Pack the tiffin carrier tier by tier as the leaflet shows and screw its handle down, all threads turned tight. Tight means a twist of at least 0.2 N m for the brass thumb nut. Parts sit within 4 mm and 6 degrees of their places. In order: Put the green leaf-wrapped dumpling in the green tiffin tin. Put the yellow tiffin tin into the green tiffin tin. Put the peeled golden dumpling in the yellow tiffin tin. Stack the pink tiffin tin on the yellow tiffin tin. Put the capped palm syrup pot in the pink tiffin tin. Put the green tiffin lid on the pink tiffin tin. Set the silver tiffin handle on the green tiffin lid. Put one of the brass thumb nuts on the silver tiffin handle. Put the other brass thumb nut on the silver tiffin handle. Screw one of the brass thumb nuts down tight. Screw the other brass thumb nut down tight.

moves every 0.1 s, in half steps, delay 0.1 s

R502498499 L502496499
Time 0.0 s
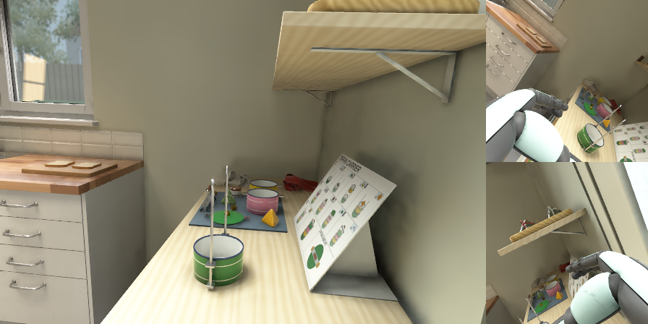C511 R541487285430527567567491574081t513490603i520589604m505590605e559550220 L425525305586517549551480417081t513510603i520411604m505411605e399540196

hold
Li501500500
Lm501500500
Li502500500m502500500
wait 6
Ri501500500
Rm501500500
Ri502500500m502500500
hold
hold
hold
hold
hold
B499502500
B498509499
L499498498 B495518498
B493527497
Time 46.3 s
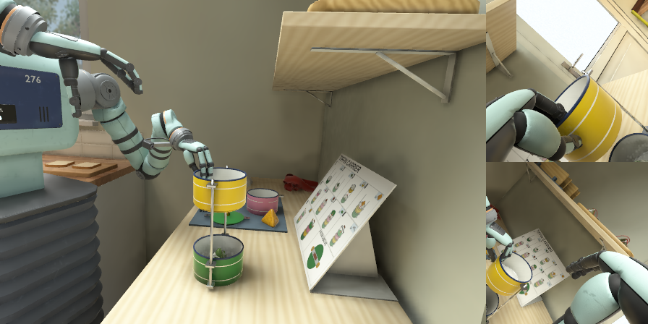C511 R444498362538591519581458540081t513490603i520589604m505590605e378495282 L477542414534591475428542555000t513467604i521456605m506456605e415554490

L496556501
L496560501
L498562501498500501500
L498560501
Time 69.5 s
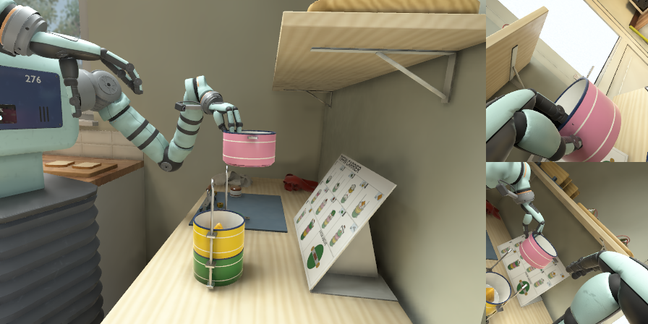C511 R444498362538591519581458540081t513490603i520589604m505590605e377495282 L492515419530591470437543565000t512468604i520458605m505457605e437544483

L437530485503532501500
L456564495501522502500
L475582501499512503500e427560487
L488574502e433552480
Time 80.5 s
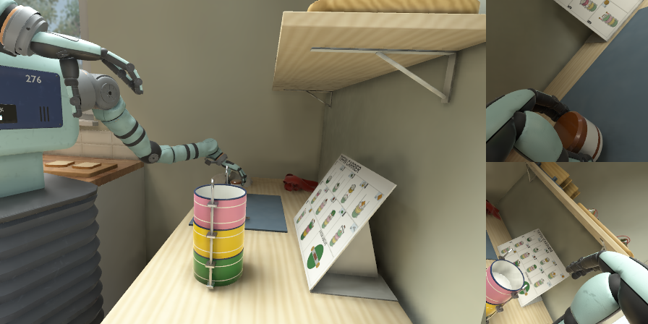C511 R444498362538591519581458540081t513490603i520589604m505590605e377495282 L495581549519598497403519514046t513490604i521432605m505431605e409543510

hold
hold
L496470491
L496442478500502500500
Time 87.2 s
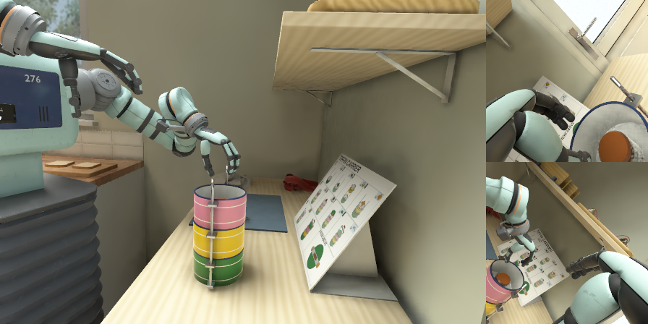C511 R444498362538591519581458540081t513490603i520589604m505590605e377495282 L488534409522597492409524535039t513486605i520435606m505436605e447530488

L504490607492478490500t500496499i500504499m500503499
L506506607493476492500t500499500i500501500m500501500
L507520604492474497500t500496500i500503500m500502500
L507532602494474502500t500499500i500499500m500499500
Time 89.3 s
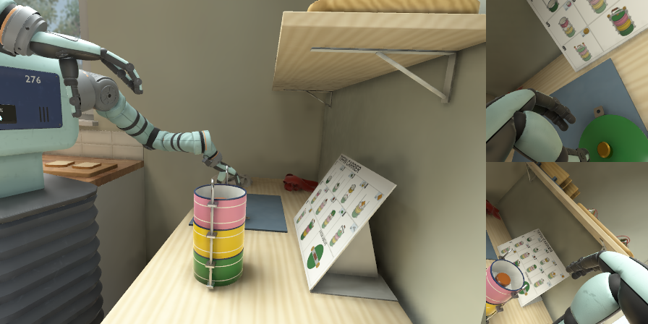C511 R444498362538591519581458540081t513490603i520589604m505590605e378495282 L489572482500600500407500463034t513484604i520437605m505437605e409531520

L497528499
L497544499
L496552500
L496548500
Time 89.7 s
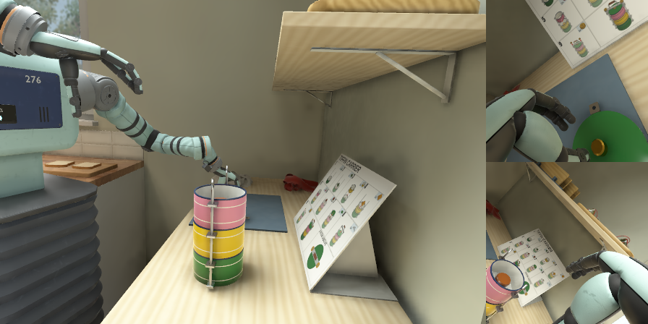C511 R444498362538591519581458540081t513490603i520589604m505590605e378495282 L489578482500600500407500463034t513484604i520437605m505437605e408533519

L498538501
L498530501
L497526499
L497518499
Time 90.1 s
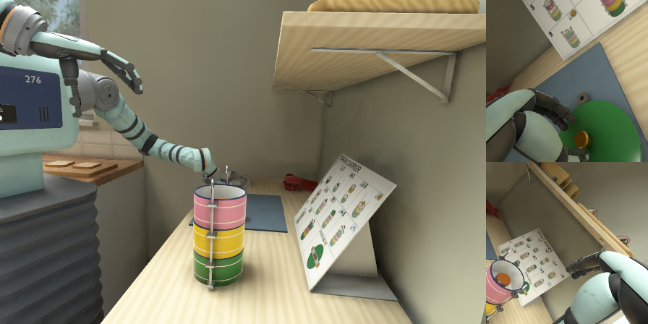C511 R444498362538591519581458540081t513490603i520589604m505590605e378495282 L489588482500600500407500463034t513484604i520437605m505437605e406537517

hold
hold
L497496499t500498500i500503500m500502500
Lt500492500i500509500m500508500
Lt500496500i500504500m500504500
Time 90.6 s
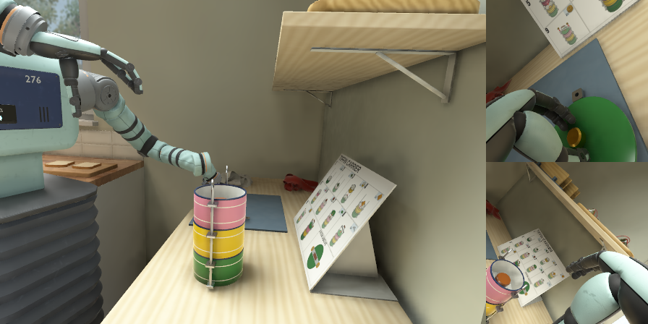C511 R444498362538591519581458540081t513490603i520589604m505590605e378495282 L489590482500600500407500463033t513483604i520438605m505437605e406538516

Lt500495499i500502499
Lt499500500i500503500m500501500
Lt500497500i500505500m500504500
Li500504500
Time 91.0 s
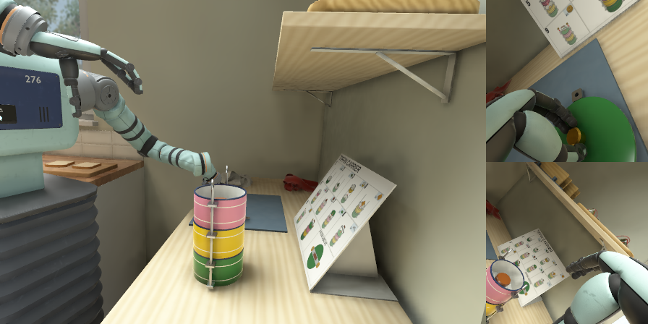C511 R444498362538591519581458540081t513490603i520589604m505590605e378495282 L489590482500600500407500463022t513478604i520444605m505442605e406538516

Lt500497500i500503500m500504500
Lt500499500m501500500
Lt500495499i499504499m500501499
L498494501t500496499i499503499
L498482501t500494499i499504499m500502500
L497468499i500504499m500502500
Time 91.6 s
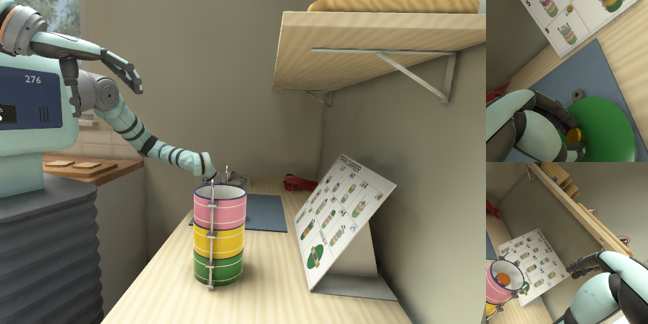C511 R444498362538591519581458540081t513490603i520589604m505590605e378495282 L489590482500600500407500463017t513476604i520447605m505446604e406538516

L497462499t501493499i500505499m500503500
L497464499t501492498m500503499
L497478499t501491497i499506498m500504498
L497490499t501490497
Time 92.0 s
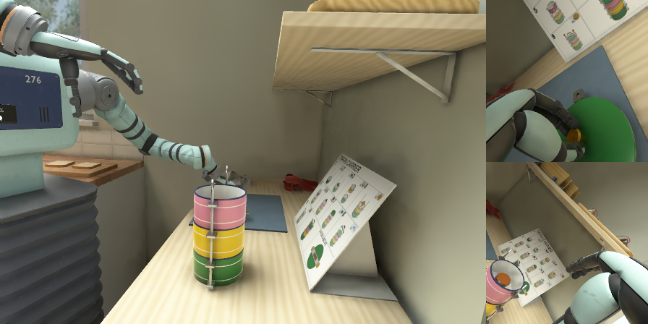C511 R444498362538591519581458540081t513490603i520589604m505590605e378495282 L489583482500600500407500463016t512476604i521448606m505446605e406536518

Lt502489497i498507498m500505498
Li499506498
L499492498500502500500
L502470495500508500500i499506498e511480511
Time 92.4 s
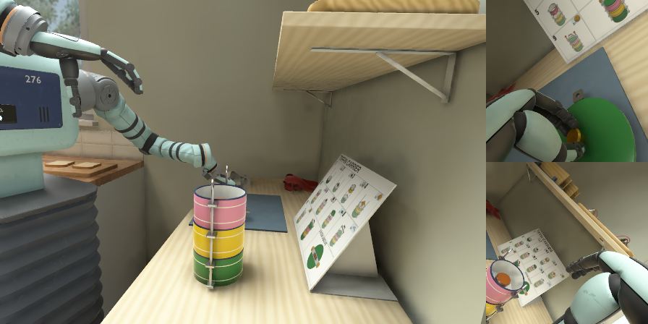C511 R444498362538591519581458540081t513490603i520589604m505590605e378495282 L489583482500600500407500463015t513475604i520448605m505447605e407536518

L508444488500516500500e518466519
L514424475499526498500e527458520
L519412465497534499500
L521408460498536501500
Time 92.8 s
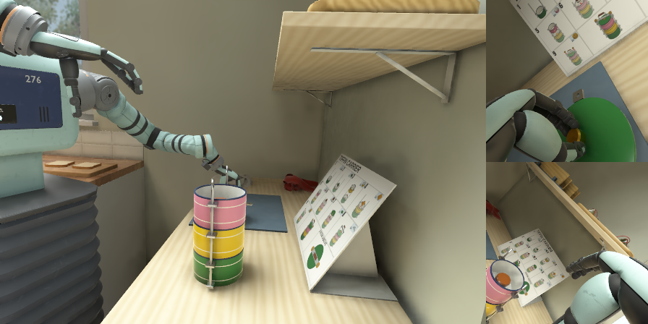C511 R444498362538591519581458540081t513490603i520589604m505590605e378495282 L491573479500600500403500475015t513475604i520448605m505447605e410529521

L521408454498536501500
L517412449497536499500
L514416446497536499500
L510420443497538499500
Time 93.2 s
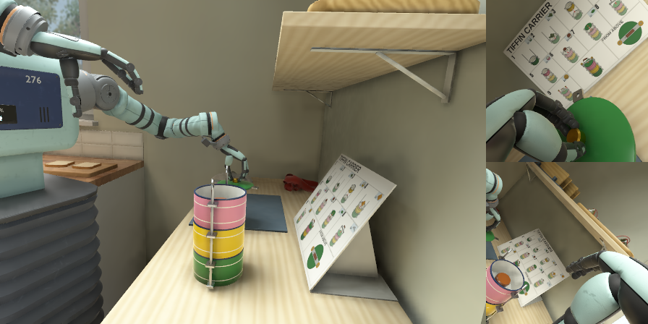C511 R444498362538591519581458540081t513490603i520589604m505590605e378495282 L496554469500600499400500502015t513475604i520448605m505447605e420519523

L508424441497538499500
L505428438497536499500
L501432435497536499500e546482474
L496438433499536498500e544488470
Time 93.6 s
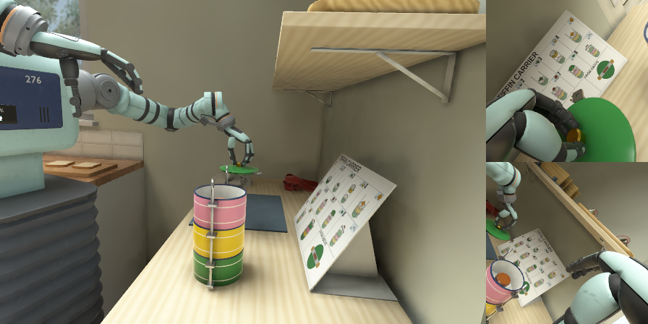C511 R444498362538591519581458540081t513490603i520589604m505590605e378495282 L498538456500600498405501530015t513475604i520448605m505447605e429511520

L494442432499536498500e546488468
L492448428497536499500
L490454427497538499500
L485458427499538498500
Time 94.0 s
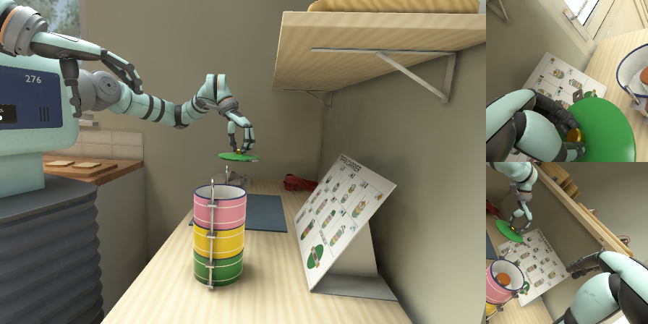C511 R444498362538591519581458540081t513490603i520589604m505590605e378495282 L498526441501600497416502555015t513475604i520448605m505447605e439508513

L483464425499536498500
L480470424499536498500e543504445
L478478425499536498500e540510442
L476486424500536500500e536508444
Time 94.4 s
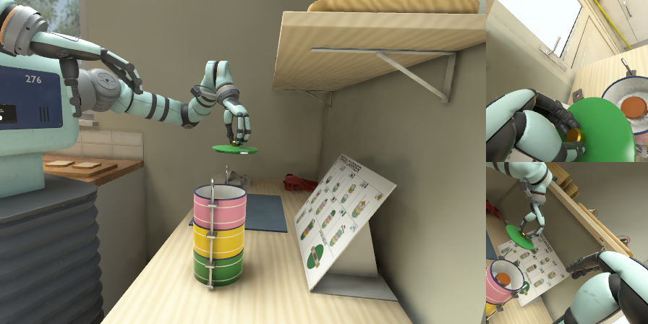C511 R444498362538591519581458540081t513490603i520589604m505590605e378494282 L495519425501600498435503576015t513475604i520448605m505447605e449507503

L474494424500536500500e533510440
L473508429499536498500e525522441
L477524438499532498500e515532449
L483536461499522498500e503534467
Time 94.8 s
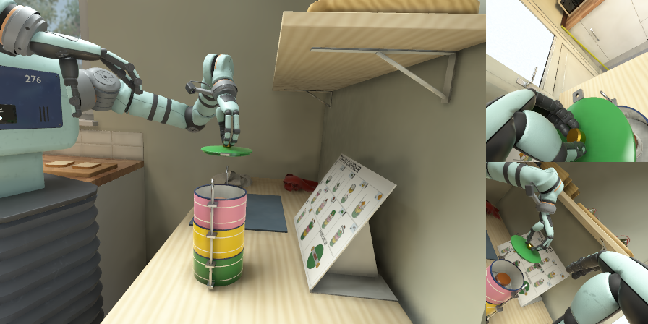C511 R444498362538591519581458540081t513490603i520589604m505590605e378494282 L490519409501600498458502591015t513475604i520448605m505447605e456510490

L489540483500512500500e494534485
L494524496
hold
hold
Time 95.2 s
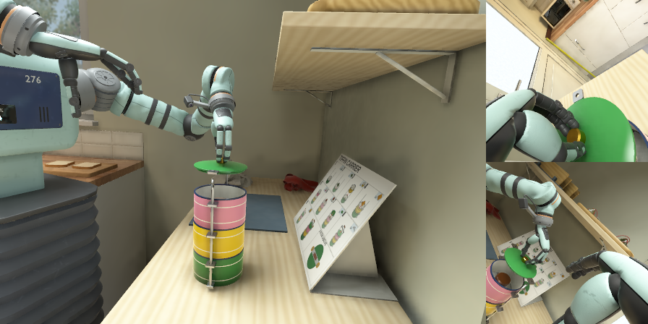C511 R444498362538591519581458540081t513490603i520589604m505590605e378495282 L488526403501600498469502595015t513475604i520448605m505447605e456516486

hold
L498502501499502498500
L498506501501504497500
L496506501
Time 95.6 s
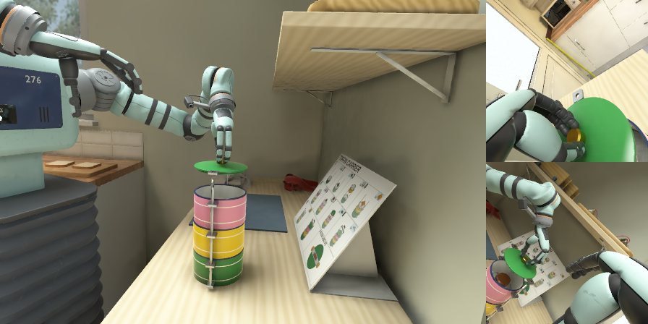C511 R444498362538591519581458540081t513490603i520589604m505590605e378495282 L488527403501600498469502595015t513475604i520448605m505447605e456516486

L496506501
L498506501
L498508501
L496512500
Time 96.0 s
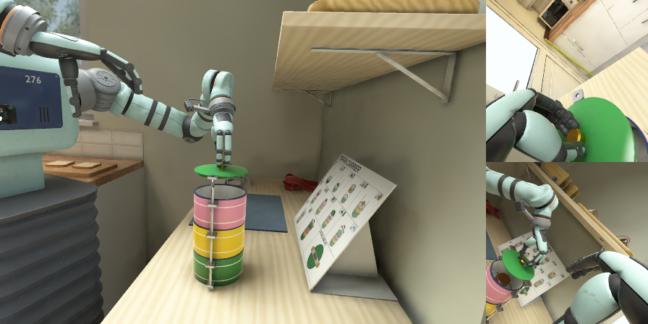C511 R444498362538591519581458540081t513490603i520589604m505590605e378495282 L488529403502600498470502596015t513475604i520448605m505447605e455518486

L496514500
L498508501
L498502501
hold
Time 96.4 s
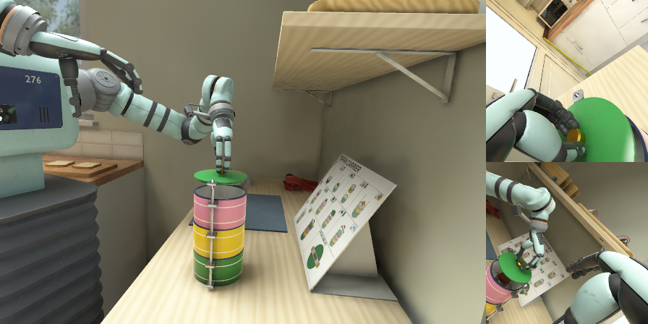C511 R444498362538591519581458540081t513490603i520589604m505590605e378495282 L488532403502600499470502596015t513475604i520448605m505447605e454520486

hold
L498514501
L498532501499500498500
L496530501
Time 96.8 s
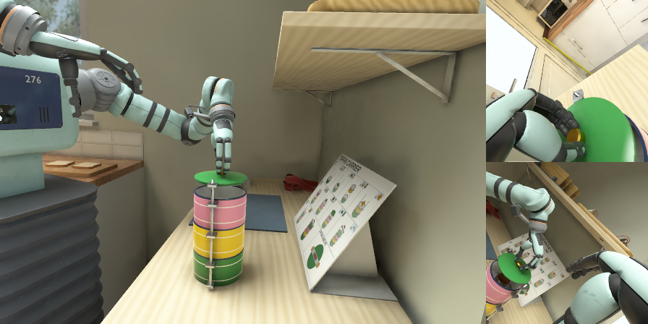C511 R444498362538591519581458540081t513490603i520589604m505590605e378495282 L488534403502600498470502596015t513475604i520448605m505447605e453521487

L496520501
L498514501
L497510499
L497504499
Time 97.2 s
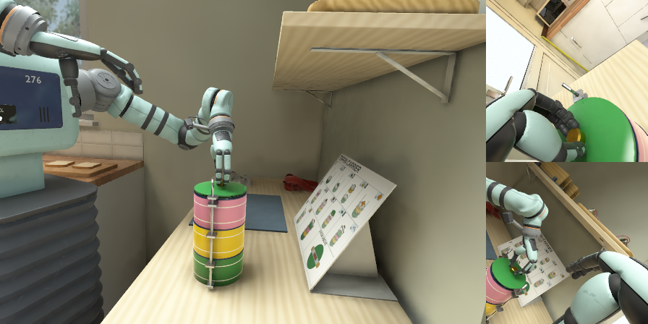C511 R444498362538591519581458540081t513490603i520589604m505590605e378495282 L488540403502600498470502596015t513475604i520448605m505447605e451524487

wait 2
L496498501t501492498i499504499m500503499
Lt500497500i500502500m500501500
Lt500501500i500499500m500499500
Lt500501500i500499500m500499500
Lt500502500i500498500m500498500
Lt500502500i500498500m500498500
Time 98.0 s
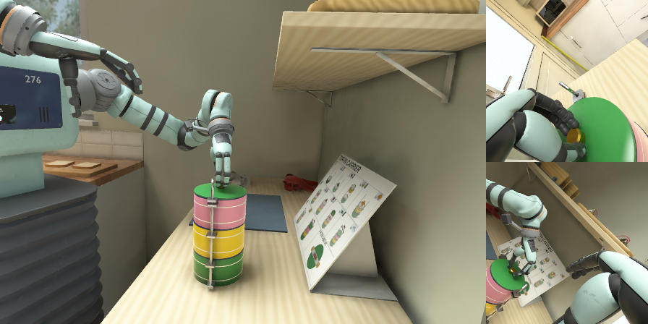C511 R444498362538591519581458540081t513490603i520589604m505590605e378495282 L488541403502600498470502596019t513477604i521446606m506445605e451525487

Lt500506500i500493500m500494500
Li500493500m500494500
hold
Li499497500
hold
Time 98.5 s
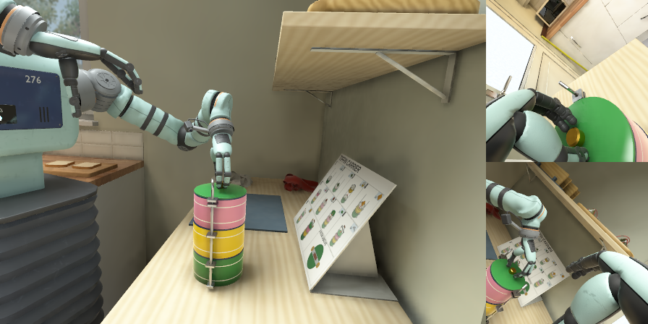C511 R444498362538591519581458540081t513490603i520589604m505590605e378495282 L488541403502600498470502596031t513482604i521440606m506439605e451525487

hold
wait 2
L498470501t500501500i500499500m500499500e507490495
L495444508497496499500
L482446543490488495500
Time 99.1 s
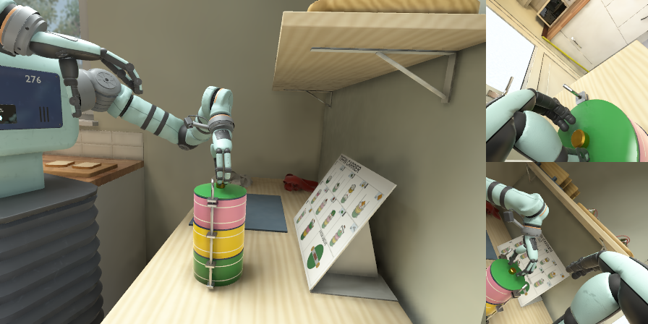C511 R444498362538591519581458540081t513490603i520589604m505590605e378495282 L488537404503600498470503595033t513483604i520438606m506438605e451524487

L469462578483482494500
L465482599478480493500e419520597
L463502606478480493500e395536591
L466516607482478496500e382540579
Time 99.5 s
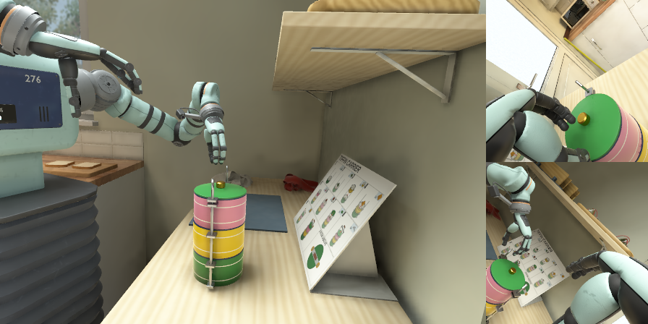C511 R444498362538591519581458540081t513490603i520589604m505590605e377495282 L482531420509598485458517589034t512484604i520437606m506437605e441523503

L469520604482478498500e376542562
L472524602483476500500
L472526602483474500500
L473528604484474502500e373534514
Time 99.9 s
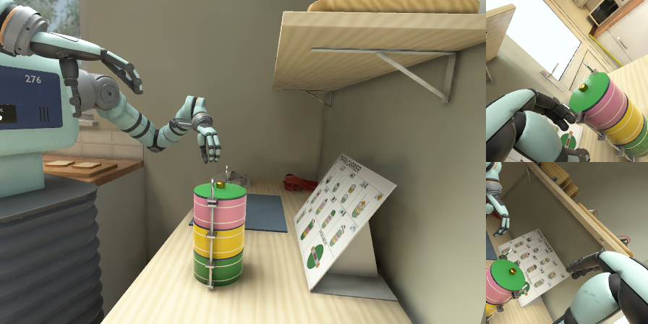C511 R444498362538591519581458540081t513490603i520589604m505590605e377495282 L476536443514595473444531577034t512484604i520437606m506437605e414533517

L476528605484474504500e383530501
L477530605487474505500e393520495
L477530605488472507500e405514491
L479530604488472507500
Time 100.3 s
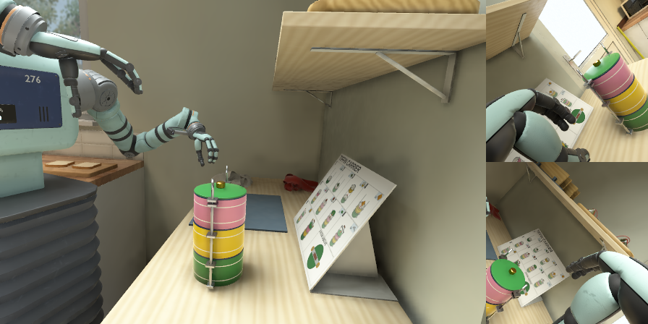C511 R444498362538591519581458540081t513490603i520589604m505590605e377495282 L471542466518592464429537560034t512484604i520437606m506437605e388539518

L481532603490472508500
L484532604491470510500
L486532604491468510500
L486532604493468511500e466500489
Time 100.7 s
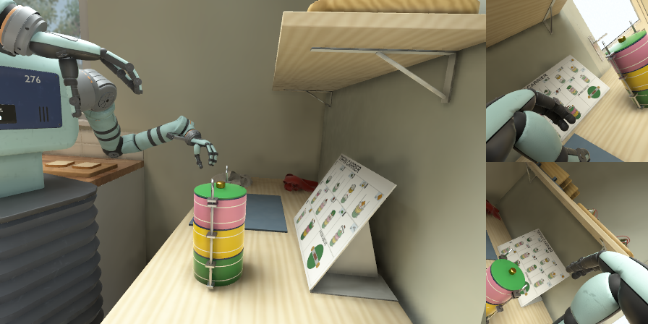C511 R444498362538591519581458540081t513490603i520589604m505590605e378495282 L468549488520589460416537540034t512484604i520437606m506437605e372540516

L488534603496468512500
L491536600498468511500
L492536593498470511500
L493536573500476511500
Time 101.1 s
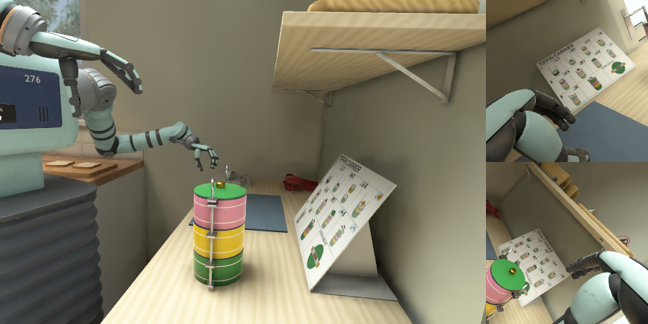C511 R444498362538591519581458540081t513490603i520589604m505590605e377495282 L466557510522590461407531518034t512484604i520437606m506437605e367539515

L495534549501482508500
L497520525502488506500
L498504507
hold
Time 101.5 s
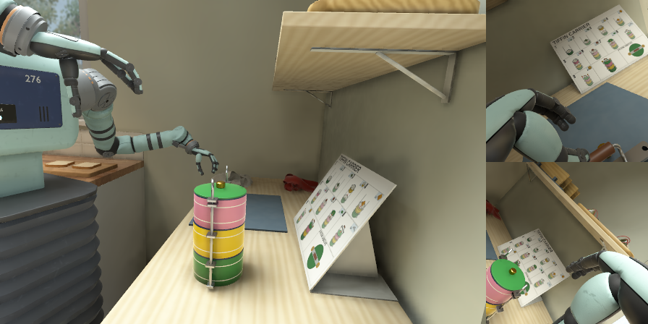C511 R444498362538591519581458540081t513490603i520589604m505590605e377495282 L466563520522591464404526507034t512484604i520437606m506437605e366539515

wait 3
L499498498
hold
L499496498
hold
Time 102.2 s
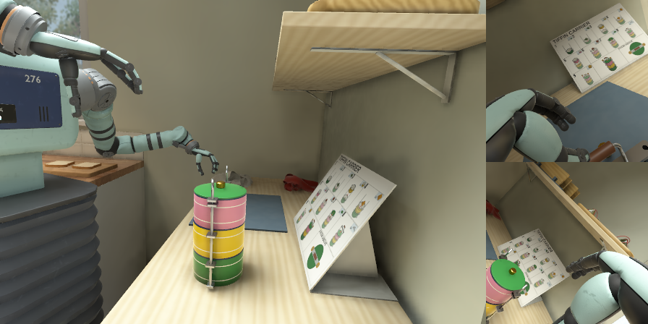C511 R444498362538591519581458540081t513490603i520589604m505590605e378495282 L466563520522591464404526507034t512484604i520437606m506437605e366539515

hold
L505518485
L512540476
L512548481e515534471
L505548490
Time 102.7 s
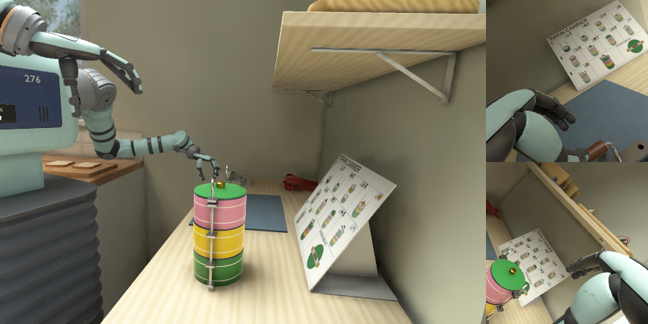C511 R444498362538591519581458540081t513490603i520589604m505590605e377495282 L468569517522591464404526507034t512484604i520437606m506437605e368542513

L500540496
L498528501
L496514501
L497502499
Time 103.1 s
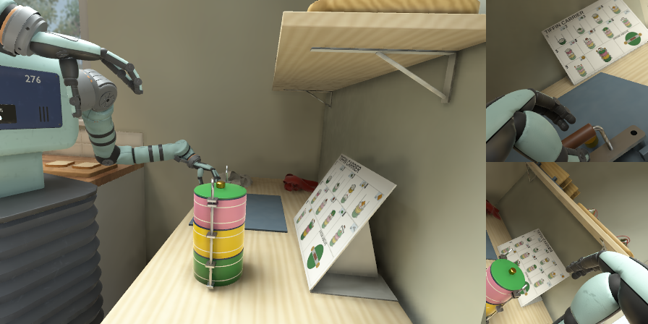C511 R444498362538591519581458540081t513490603i520589604m505590605e378495282 L468578516522591464404526507034t512484604i520437606m506437605e370547508

hold
Lt500497500i500504500m500503500
Lt500495500i500506500m500505500
Lt500495500i500506500
Lt500495500i500507500m500505500
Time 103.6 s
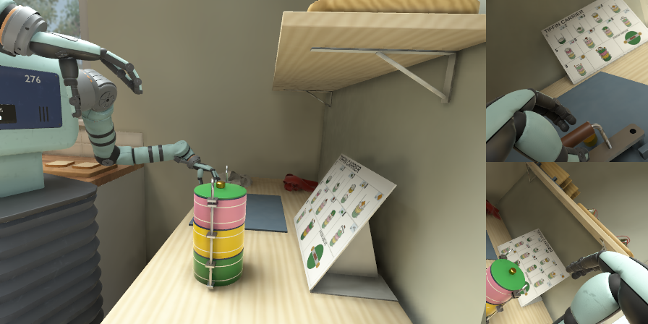C511 R444498362538591519581458540081t513490603i520589604m505590605e378495282 L468578516522591464404526507029t513482604i520440606m506440605e370547508

Lt500496500i500507500m500505500
Lt500496500i500507499m500505500
Lt500496500i500507499m500505500
Lt500496500i500506500m500505500
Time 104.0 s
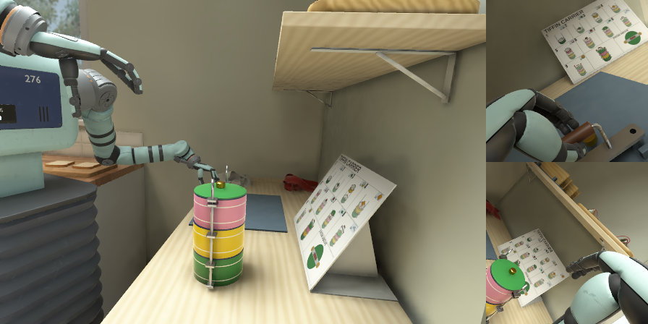C511 R444498362538591519581458540081t513490603i520589604m505590605e378495282 L468578516522591464404526507017t513476604i520448606m506446605e370547508

Lt500501500i500501500m500505500
Lt500501500m500505500
L497498499t500497500i500503499m500501500
Lt501490498i499506499m500502499
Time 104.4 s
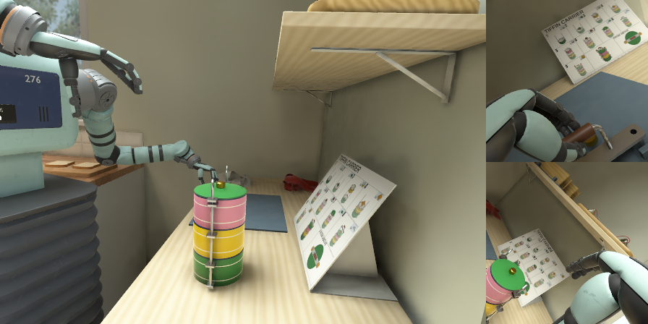C511 R444498362538591519581458540081t513490603i520589604m505590605e378495282 L468578516522591464404526507014t513477605i520450606m506451606e370547508

Lt501483495i499509497m499504497
Lt502481493i498511496m499507496
L499492498
L499474498m500507497
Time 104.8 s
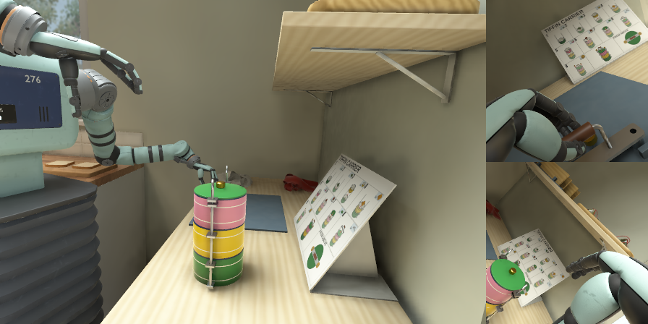C511 R444498362538591519581458540081t513490603i520589604m505590605e378495282 L468578516521591464404525507011t513474605i521451606m505451605e369547508

L497454499t502482494
L497446499
L497448499
L497466499
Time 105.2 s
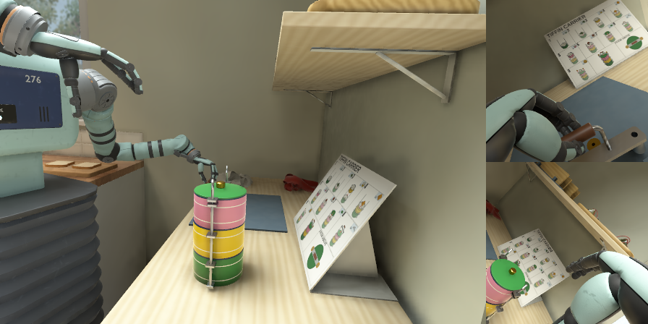C511 R444498362538591519581458540081t513490603i520589604m505590605e378495282 L468570516521591464404525507010t512474604i521452606m506451605e368544511

hold
hold
hold
L503472484500502500500
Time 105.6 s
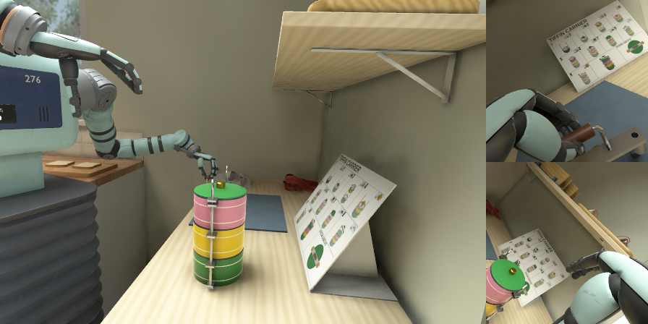C511 R444498362538591519581458540081t513490603i520589604m505590605e378495282 L468567516521591464404525507010t512474604i521452606m506451605e368542513

L507446467e504484516
L511436445500504504500e510482520
L516434423
L520436411500504504500
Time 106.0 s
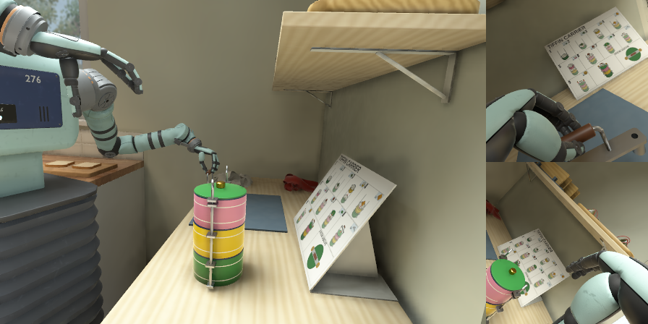C511 R444498362538591519581458540081t513490603i520589604m505590605e378495282 L470558509519591464403524508010t512474604i521452606m506451605e369539516

L520438407500504504500t504482494m499508496
L517442404498504505500
L517444404e556484519
L518444406499502503500e568486515
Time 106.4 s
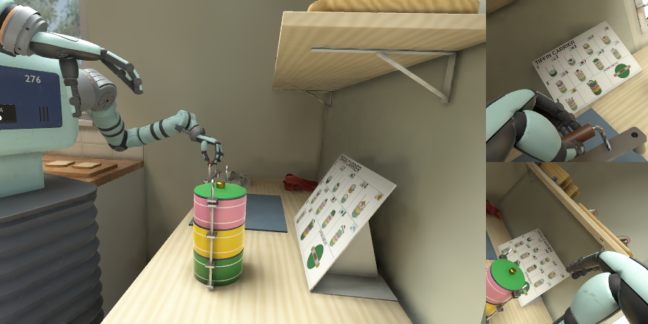C511 R444498362538591519581458540081t513490603i520589604m505590605e378495282 L474546489515592463403520511010t512474604i521452606m506451605e377533522

L517446404
L516446402498500501500
L515446403498500501500
L515448403498500501500
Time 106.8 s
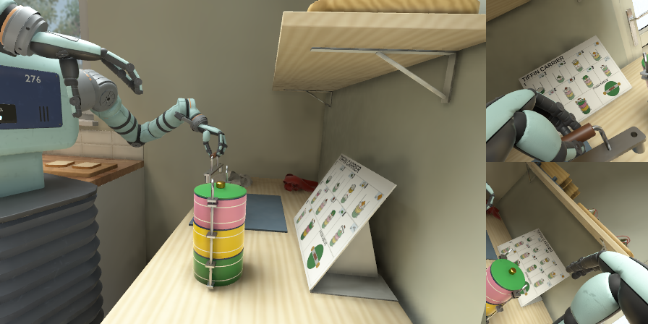C511 R444498362538591519581458540081t513490603i520589604m505590605e378495282 L479535468513592463402518511010t512474604i521452606m506451605e394528525

L514450401498500501500e610454491
L514448401e614448480
L514448401498500501500e615440470
L512450401498498501500e611442454
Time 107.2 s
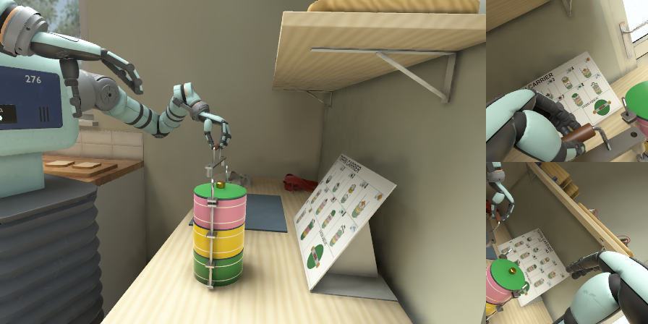C511 R444498362538591518581458540081t513490603i520589604m505590605e378495282 L482524446513592463402518511010t512474604i521452606m506451605e418517524

L512452401499498498500e607454438
L511452400499498498500e604470420
L511456398497498499500e597484406
L510462396497496499500e586490399
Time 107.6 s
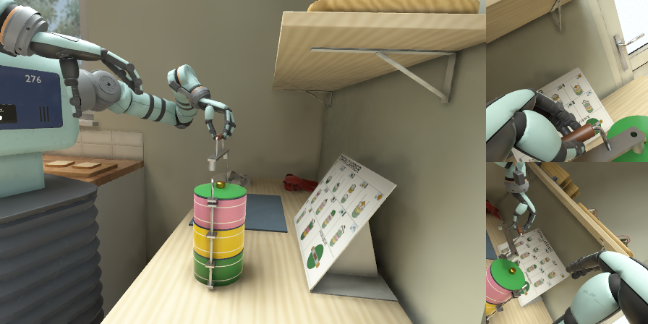C511 R444498362538591518581458540081t513490603i520589604m505590605e378495282 L486515424514592463402518509010t512474604i521452606m506451605e442507511

L508472403499496498500t505482494i497511496e570496397
L505494430
L500518460499500498500
L496516484
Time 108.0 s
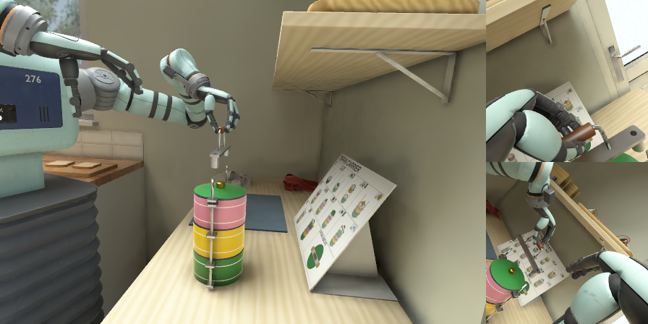C511 R444498362538591519581458540081t513490603i520589604m505590605e378494282 L489511405515592464402519506010t513475604i521452606m506451605e457506491

hold
hold
hold
L497500499497506499500
